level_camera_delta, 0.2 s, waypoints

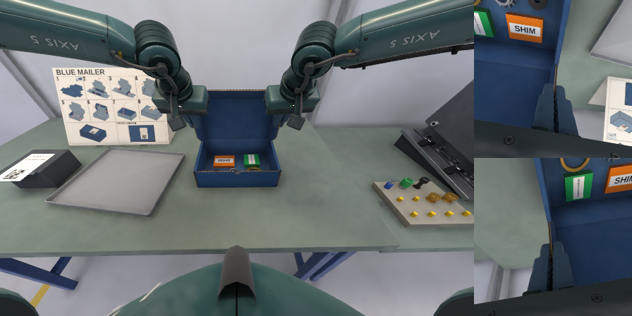R 119 221 405, -2 87 49, -100 2 -9, 3. L -120 220 399, 2 87 49, -100 -2 8, 2. Base. Head 0 41. Camera 406, 0 66 75, 100 0 0

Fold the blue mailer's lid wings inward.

R490537469543518506502 L509538469542484495498 B500500500 E500500
